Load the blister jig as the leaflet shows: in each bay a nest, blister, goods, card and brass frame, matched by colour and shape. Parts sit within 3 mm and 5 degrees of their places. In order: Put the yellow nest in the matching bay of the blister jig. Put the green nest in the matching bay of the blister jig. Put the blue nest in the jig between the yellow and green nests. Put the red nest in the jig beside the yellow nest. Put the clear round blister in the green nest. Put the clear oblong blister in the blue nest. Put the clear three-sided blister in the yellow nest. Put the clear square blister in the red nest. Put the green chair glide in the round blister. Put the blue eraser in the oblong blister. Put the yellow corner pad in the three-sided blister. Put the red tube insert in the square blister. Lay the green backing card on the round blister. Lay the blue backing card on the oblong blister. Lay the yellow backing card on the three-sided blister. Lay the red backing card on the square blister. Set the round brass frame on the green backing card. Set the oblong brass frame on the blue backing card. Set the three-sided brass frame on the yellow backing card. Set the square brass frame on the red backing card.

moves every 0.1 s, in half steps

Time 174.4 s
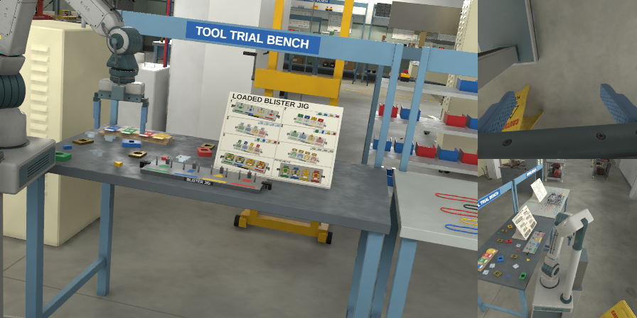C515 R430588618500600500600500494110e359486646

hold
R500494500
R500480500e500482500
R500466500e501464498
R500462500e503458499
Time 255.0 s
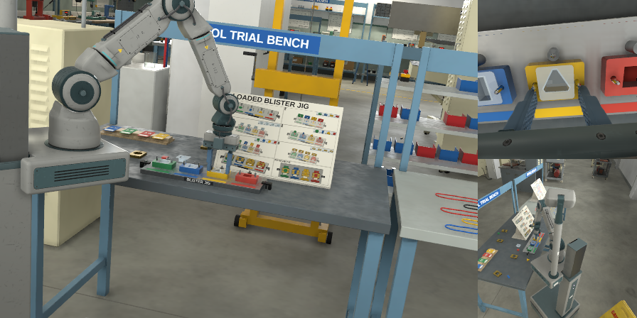C515 R498636704500600501597500477053e454504684

hold
hold
R500480500
R499460504
R487454519
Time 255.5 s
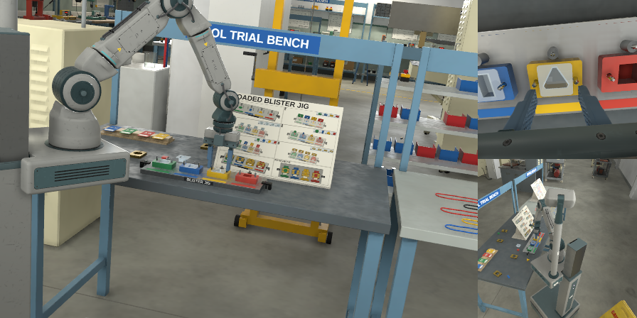C515 R498632704500600500597500476053e451501683

R473464539500500500507
R452474565
R438482586
R427492597
R427498599500502500500
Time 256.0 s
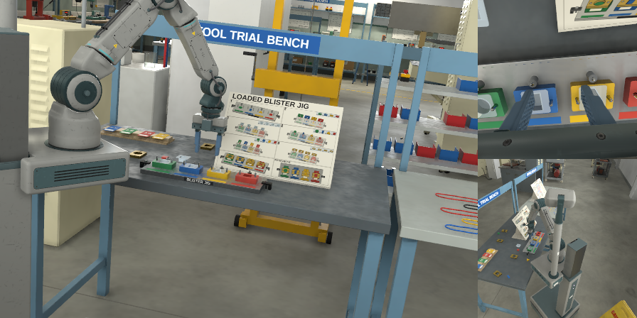C515 R485625722500600500597500476060e440497691

R427502599
R427506599e455514558
R433516593
R440526580499500502500
R460532556
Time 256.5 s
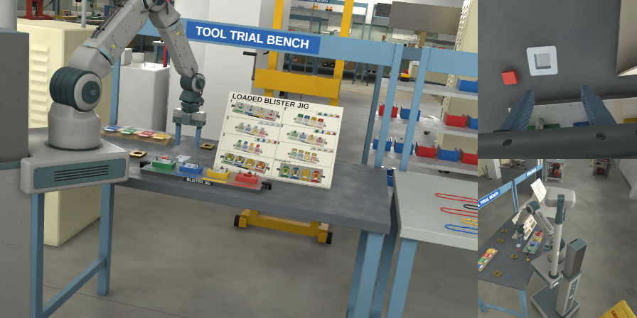C515 R467628747500600500597500476060e430502706

R478534530
R492522510
hold
hold
hold
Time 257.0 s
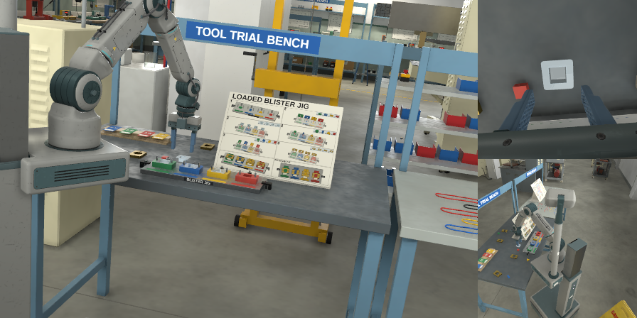C515 R464633751500600500597500475060e429505710

R500500500
R500510500500502500500
R503526499
R504536500
R503536499
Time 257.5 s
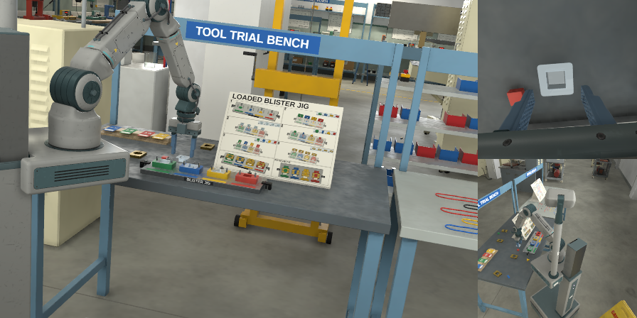C515 R465639751500600500597500475060e431508712

R500526500
hold
R500502500
hold
hold
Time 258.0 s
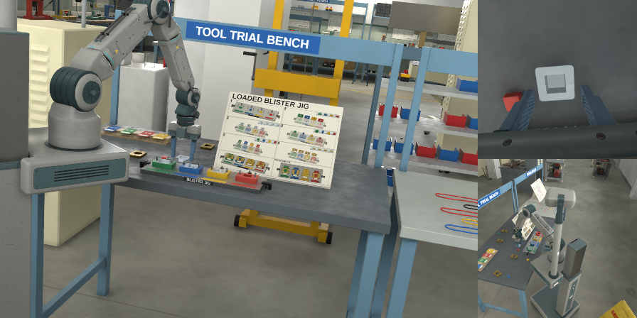C515 R464641751500600500597500475060e432510713

R500500500500502500480
hold
hold
hold
R500486500500498500492
R500466500
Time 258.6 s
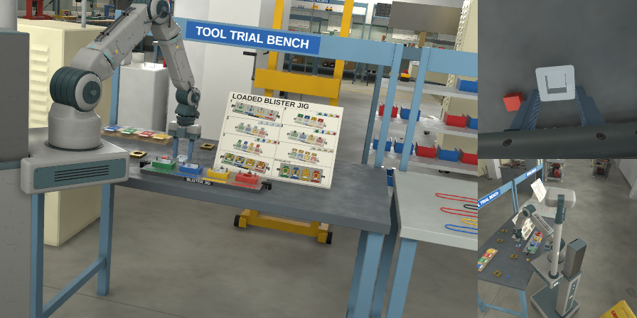C515 R464640751500600500597500474045e432509713

R507446494
R516432485
R539432465500500500504
R562444442
R582462424
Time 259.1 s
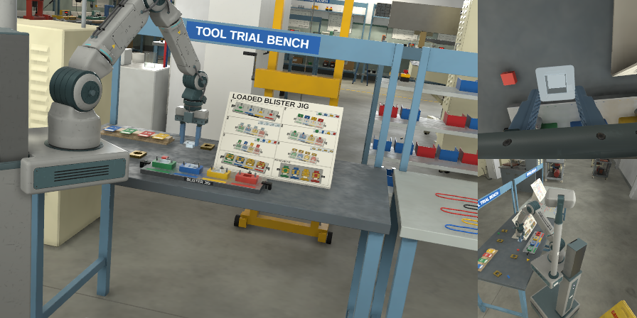C515 R472624744500600500597500475045e432500702

R591476417
R594486415500498500500
R594494414e544504461
R594500414
R596502414
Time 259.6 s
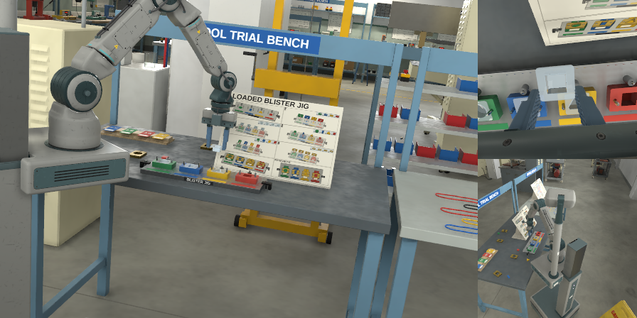C515 R497621721500600500597501476045e444499690

R594506414501498498500
R592510415
R581516426
R565524441
R542532462
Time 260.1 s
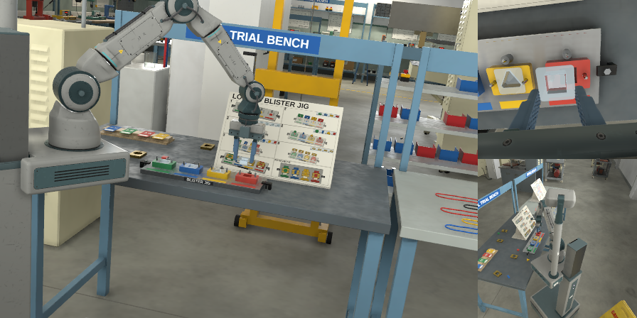C515 R519624701500600501597500476045e458506680

R519538484
R503532497
R500516500
hold
hold
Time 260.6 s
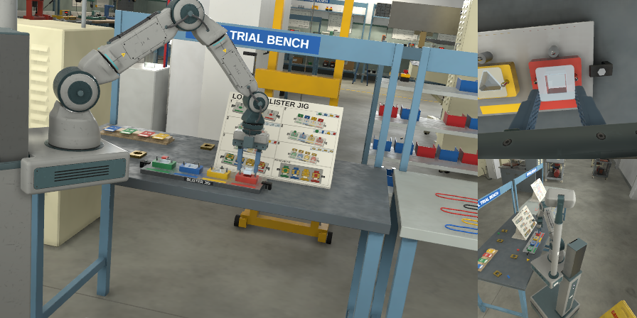C515 R522631698500600500597500477045e462510680

hold
R499502502
R499504502
R499506502
R499510502
R500512500
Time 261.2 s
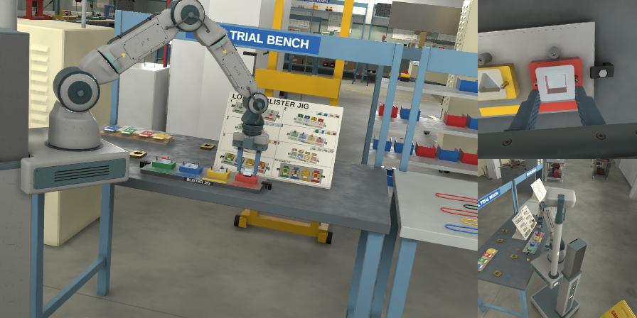C515 R522632699500600500597500477045e462511680

R500514500
R500514500
R500512500
R500510500
R500508500
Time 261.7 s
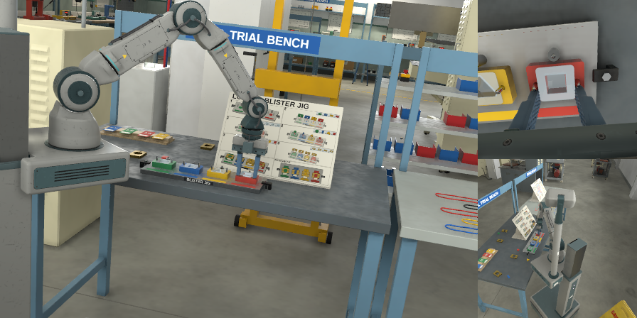C515 R522635699500600500597500477045e464513680

hold
hold
R498500499500500500510
R498500499500500500508
R500500500
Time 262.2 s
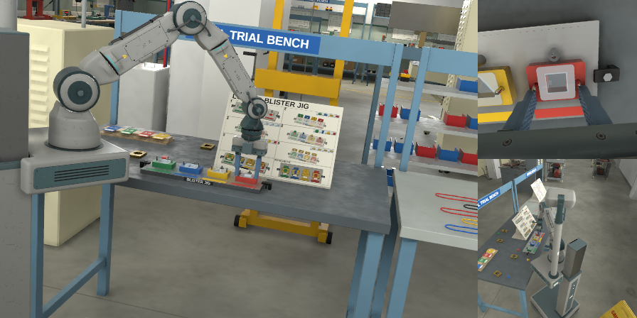C515 R522636699501600500597499477053e464513681

hold
hold
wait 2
R500478500
R496458505
R477454521500502500500
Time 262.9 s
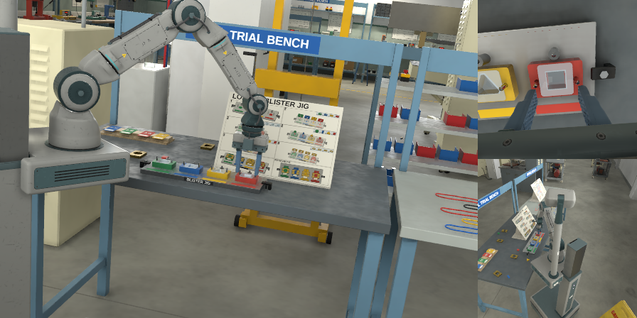C515 R522631699501600500597500476053e462510680

R456466543500504500489
R432478568500508500500
R415484584500512500500
R406490591500516500500
R405496593499516502500e438484558
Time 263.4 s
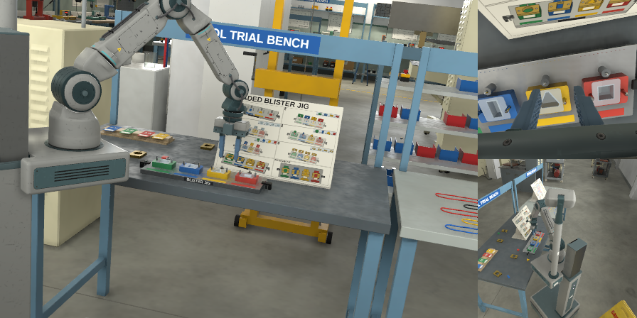C515 R503625717501600501595499468042e449503689

R405498595499516502500
R407500595500518500500
R410500597500518500500
R415500601499516502500
R425500609499516502500
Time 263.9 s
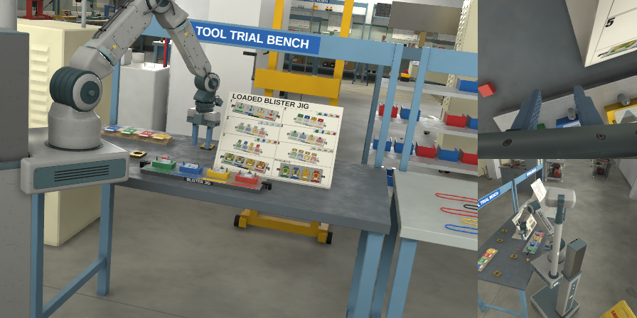C515 R479625743500600500588500453042e433502704

R438502615500518500500
R460504618500518500500
R484504616500516500500
R518506611502516501500
R541508607502516501500
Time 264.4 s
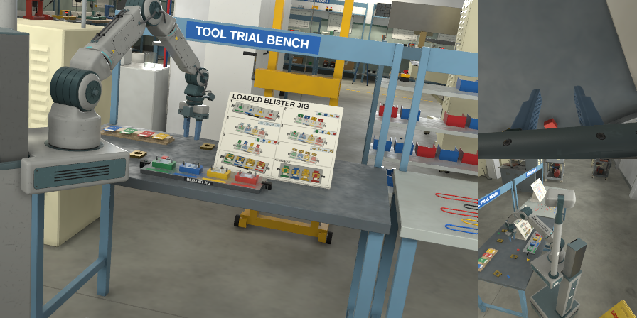C515 R471626775500600500580499440042e426515720

R558514603502516501500
R560520595502514501500
R547528569500510500500
R528532538500506500500
R513520516503502499500
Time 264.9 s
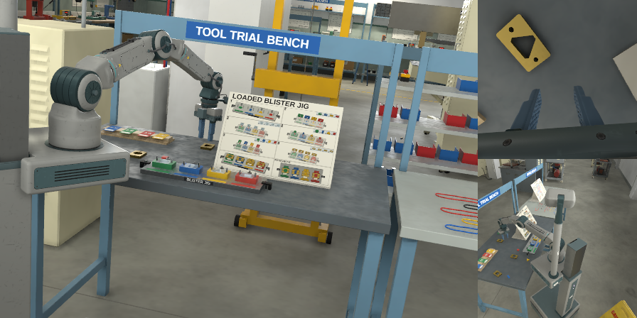C515 R483632796500600499573500431042e435541730

hold
hold
hold
hold
B508500500
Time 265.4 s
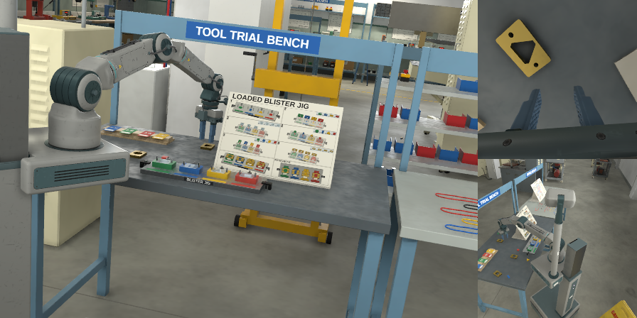C515 R483633796500600500573500431042e435542730

R500500500 B521500500
B535500500
B547500500
B556500500
B560500500
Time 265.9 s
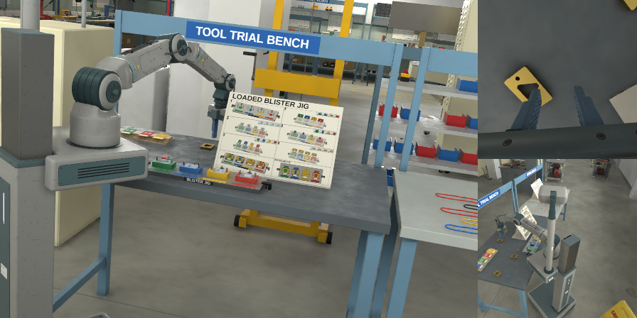C515 R498633810500600500573500431042e450542743

B560500500
B556500500
B548500500
B536500500
B523500500
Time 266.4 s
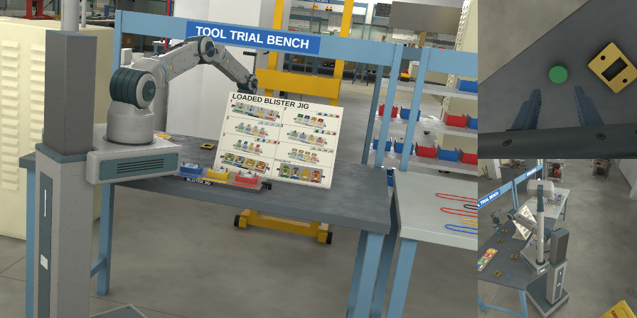C515 R519633828500600500573500431042e470542762

hold
hold
hold
hold
R502502501
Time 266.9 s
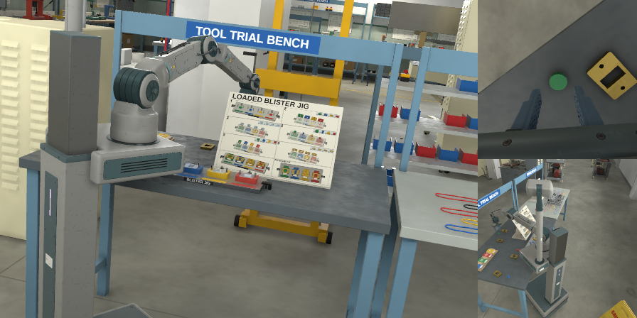C515 R520633830500600500573500431042e472542763

hold
hold
hold
R503520499
R503540499
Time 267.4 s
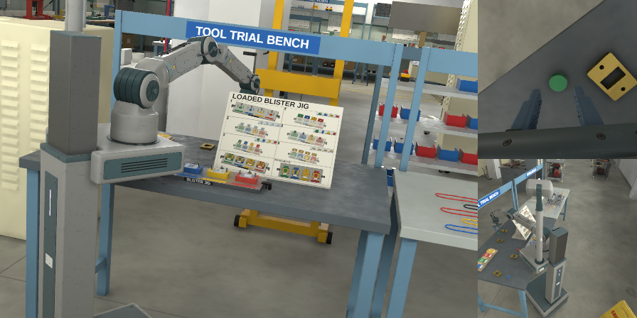C515 R520634829500600500573500431042e472543763

R502546501
R502536501
R501520498
hold
R500500500
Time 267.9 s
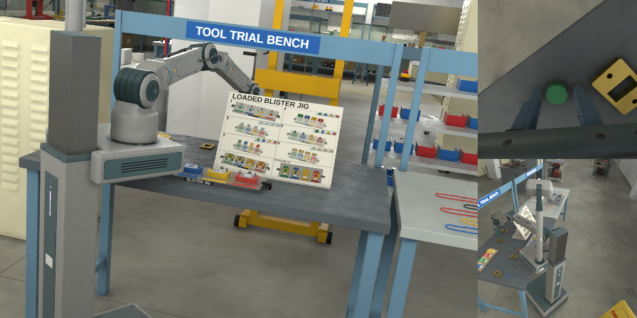C515 R521642829500600500573500431042e473548764

hold
R500500500500500500480
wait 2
R500500500500500500492
R500496500
R500478500
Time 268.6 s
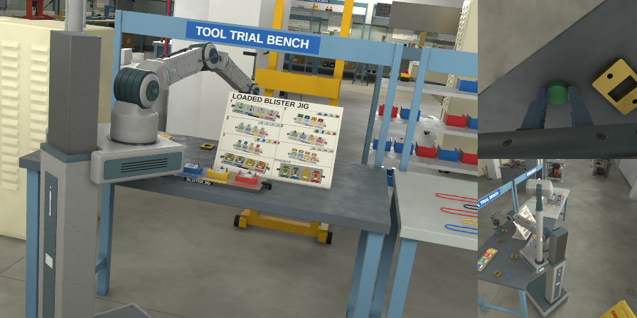C515 R521642829500600500573500431026e473548764

R500454500
R500432500
R501422498
R501428498
R501448498
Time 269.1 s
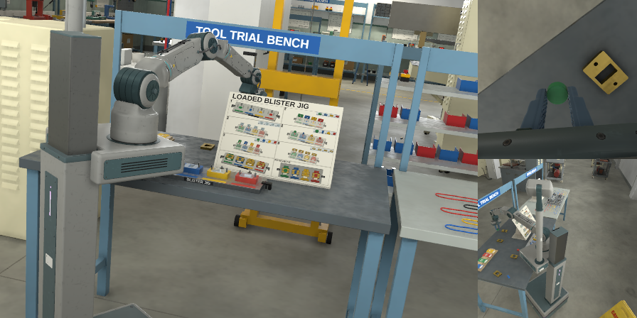C515 R521625829500600501573500431026e472538762

R500494500
R500534500
R500552500
R500546500
R500526500
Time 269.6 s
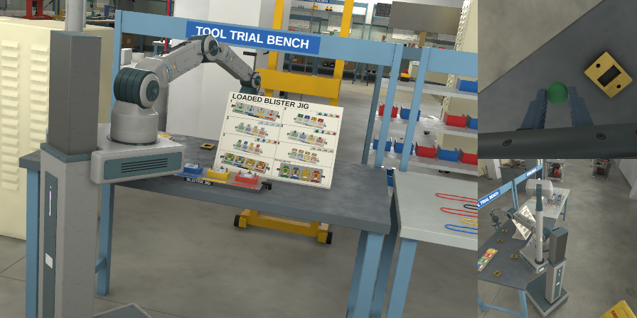C515 R521631829500600500573500431026e472541763

hold
hold
hold
R500500500
B499500500
B492500500
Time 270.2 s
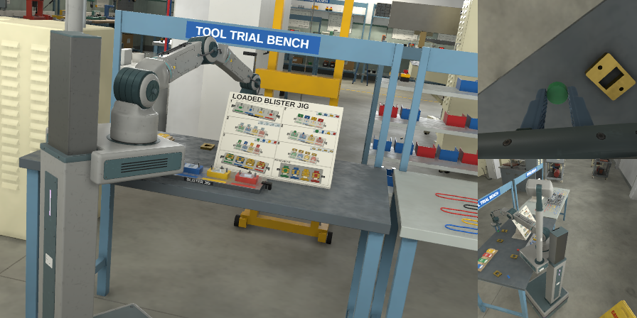C515 R521633829500600500573500431026e473542763

B480500500
B465500500
B453500500
B444500500
B440500500
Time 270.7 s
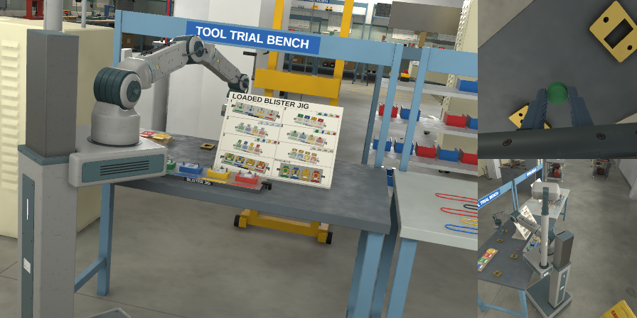C515 R506633816500600500573500431026e458542750

B440500500
B444500500
B451500500
B462500500
B475500500
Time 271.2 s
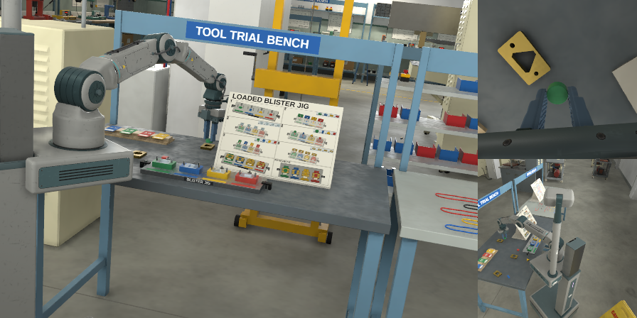C515 R485632797500600500573500431026e437542731

hold
hold
hold
hold
hold
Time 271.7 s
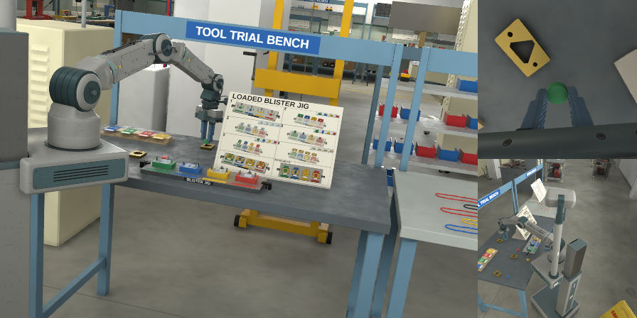C515 R483633796500600500573500431026e435542729

hold
hold
R493496478500502500500
R484494451500504500500
R470488420500508500500
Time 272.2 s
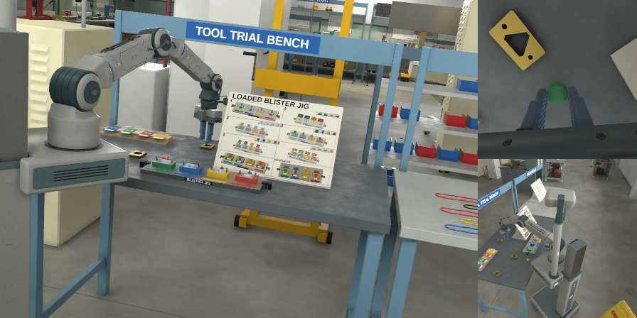C515 R482632791500600501572500430026e434535728

R459486399500510500500
R451484386498512499500
R447486380497512501500
R447486380497512501500
R449486379499512502500
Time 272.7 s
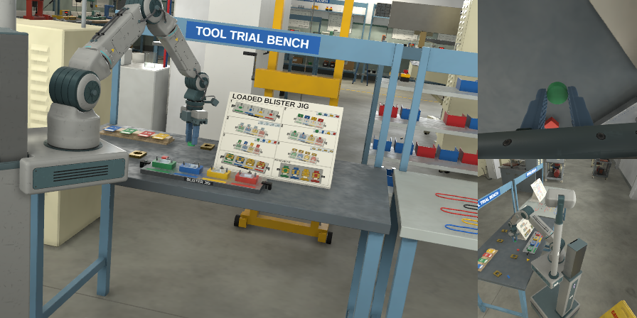C515 R470628761501600501564500423026e426509715

R449488379499512502500
R450490377497512501500
R449494379497512501500
R452496384497512501500
R460504402500510500500
